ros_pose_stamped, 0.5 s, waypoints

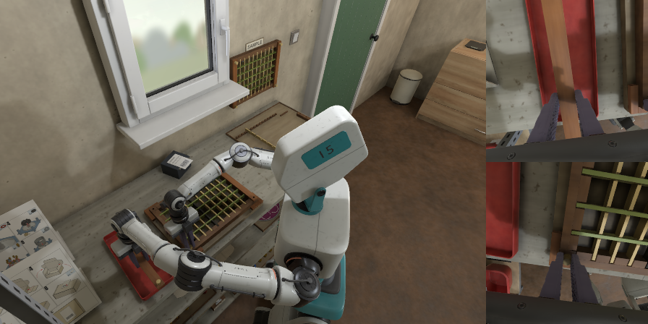R 483 79 71, -15 9 -98, -49 -87 0, 14. L 621 208 111, 0 0 -100, -50 -87 0, 29. Base. Camera 136 623 1147, 17 -70 -69, -96 -26 2
right_pose: {position: {x: 0.4832, y: 0.0792, z: 0.0711}, orientation: {x: -0.963, y: 0.254, z: 0.086, w: 0.025}}
right_gripper: {position: 0.0141}
left_pose: {position: {x: 0.6208, y: 0.2084, z: 0.1110}, orientation: {x: -0.966, y: 0.257, z: -0.001, w: 0.002}}
left_gripper: {position: 0.0291}
base: {forward: 0.0000, left: 0.0000, turn_left: 0.000}

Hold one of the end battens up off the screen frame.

right_pose: {position: {x: 0.4831, y: 0.0793, z: 0.0705}, orientation: {x: -0.963, y: 0.254, z: 0.086, w: 0.025}}
right_gripper: {position: 0.0301}
left_pose: {position: {x: 0.6208, y: 0.2084, z: 0.1113}, orientation: {x: -0.966, y: 0.257, z: -0.001, w: 0.002}}
left_gripper: {position: 0.0004}
base: {forward: -0.0002, left: 0.0001, turn_left: 0.000}
